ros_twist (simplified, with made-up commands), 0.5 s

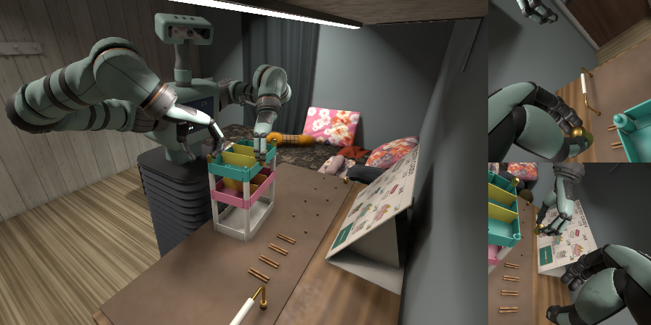R 485 -354 1178, 6 7 -100, 61 79 9, 30, tips 13 18 104, 18 61 105, 4 61 105. L 512 -174 1112, 0 0 -100, -44 90 0, 12, tips 13 -26 104, 19 -50 105, 4 -52 105. Base. Camera 815 -660 1374, -53 72 -44, 81 59 -2

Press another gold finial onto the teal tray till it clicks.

right_twist: {linear: {x: 0.000, y: 0.000, z: 0.000}, angular: {x: 0.00, y: 0.00, z: 0.00}}
right_gripper: {position: 0.030}
right_thumb: {thumb_x: 0.000, thumb_y: 0.000, thumb_z: 0.000}
right_index: {index_x: 0.000, index_y: 0.000, index_z: 0.000}
right_middle: {middle_x: 0.000, middle_y: 0.000, middle_z: 0.000}
left_twist: {linear: {x: -0.069, y: -0.032, z: -0.006}, angular: {x: 0.00, y: 0.00, z: -0.12}}
left_gripper: {position: 0.000}
left_thumb: {thumb_x: 0.000, thumb_y: 0.000, thumb_z: 0.000}
left_index: {index_x: 0.000, index_y: 0.000, index_z: 0.000}
left_middle: {middle_x: 0.000, middle_y: 0.000, middle_z: 0.000}
cmd_vel: {linear: {x: 0.000, y: 0.000}, angular: {z: 0.000}}
